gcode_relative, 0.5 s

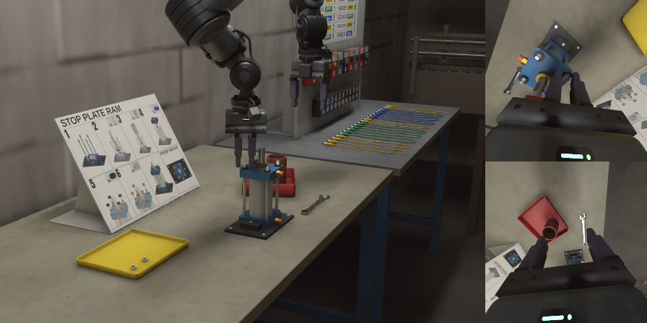R 303 -311 255, 0 0 -100, -100 0 0, 76. L 333 28 166, 0 0 -100, 87 48 0, 20. Base. Camera -311 1336 564, 43 -86 -26, -89 -45 1

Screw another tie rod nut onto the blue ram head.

T2 G91 G1 X-0.6 Y-0.4 Z-0.7 A0.0 B0.0 C60.4 S20.3
